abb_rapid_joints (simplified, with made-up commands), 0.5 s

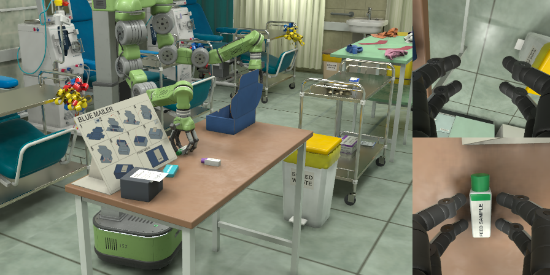R joints 34 -11 53 66 53 -139 -148, 421 -426 18, 0 0 -100, -97 22 0, 35, tips 19 -25 146, 18 26 146, -18 26 146, -18 -26 147. L joints 16 8 65 43 69 -150 -43, 565 299 139, 6 -11 -99, 4 99 -11, 49, tips 18 33 146, 18 -33 146, -18 -33 147, -18 33 146. Torso joints 687. Base. Camera 1171 -2432 794, -29 90 -32, 95 31 0
T_ROB_R: MoveAbsJ [34.0,-10.9,52.9,66.5,53.4,-139.1,-147.7], v10, fine, tool0;
T_ROB_R: g_MoveTo 35.1;
T_ROB_R: Set_thumb [18.8,-25.1,146.5];
T_ROB_R: Set_index [18.4,26.0,146.5];
T_ROB_R: Set_middle [-18.4,26.1,146.4];
T_ROB_R: Set_ring [-18.4,-25.6,146.6];
T_ROB_L: MoveAbsJ [15.5,7.7,64.8,43.0,69.2,-149.5,-42.8], v10, fine, tool0;
T_ROB_L: g_MoveTo 49.2;
T_ROB_L: Set_thumb [18.5,32.6,146.3];
T_ROB_L: Set_index [18.4,-32.6,146.4];
T_ROB_L: Set_middle [-18.4,-33.3,146.8];
T_ROB_L: Set_ring [-18.4,32.7,146.4];
Set_torso [687.5];
Set_base [0.0,0.0,0.0];

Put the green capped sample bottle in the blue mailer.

T_ROB_R: MoveAbsJ [34.0,-11.0,52.9,66.7,53.3,-139.0,-147.8], v10, fine, tool0;
T_ROB_R: g_MoveTo 16.0;
T_ROB_R: Set_thumb [18.8,-14.7,146.5];
T_ROB_R: Set_index [18.4,16.0,146.5];
T_ROB_R: Set_middle [-18.4,16.2,146.4];
T_ROB_R: Set_ring [-18.4,-15.7,146.6];
T_ROB_L: Set_index [18.4,-32.6,145.9];
T_ROB_L: Set_middle [-18.4,-33.3,146.9];
T_ROB_L: Set_ring [-18.4,32.9,146.0];
Set_base [-0.1,0.2,0.0];
